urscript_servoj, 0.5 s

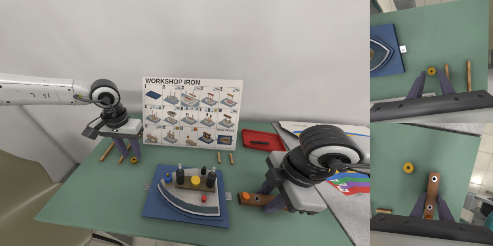R joints 97 60 -100 133 -91 84 -17, 328 -219 16, 0 0 -100, -100 -1 0, 33. L joints 120 51 -124 112 -76 74 54, 422 250 44, -1 0 -100, -1 100 0, 40. Torso joints 263. Base. Camera 155 10 444, 77 9 -63, 12 -99 0
servoj([1.6868, 1.0431, -1.7528, 2.3253, -1.5840, 1.4712, -0.3035]) # right
rq_move(188) # right
servoj([2.0906, 0.8877, -2.1725, 1.9565, -1.3300, 1.2922, 0.9470]) # left
rq_move(176) # left
set_torso([0.263])
set_base([0.000, 0.000, 0.0000])

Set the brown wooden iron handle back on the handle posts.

servoj([1.7128, 1.0439, -1.7269, 2.3234, -1.5413, 1.4978, -0.3081]) # right
rq_move(255) # right
